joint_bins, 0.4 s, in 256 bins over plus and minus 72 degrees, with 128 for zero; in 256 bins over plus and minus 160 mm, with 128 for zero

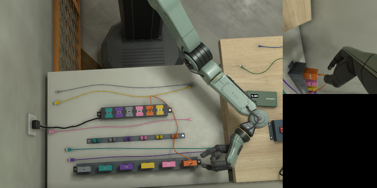R joints -38 46 51 -80 -88 20, 744 210 991, 10 -91 -40, 96 -1 27, 10, tips 19 36 149, 21 77 150, 8 53 89, -14 48 80. Torso joints 603. Base. Camera 718 -51 2269, -20 1 -98, 5 100 0

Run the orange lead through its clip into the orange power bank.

134 120 144 137 135 123 21 128 128 128 128 128 128 128 128 128 128 128 128 128 128 128 128
